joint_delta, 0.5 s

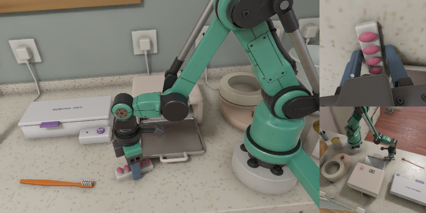R joints 8 34 152 0 90 -22, 304 -44 15, 0 0 -100, 24 -97 0, 35. Camera 273 343 461, -9 -81 -58, -99 14 -5

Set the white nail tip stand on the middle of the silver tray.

R500500501500500500490
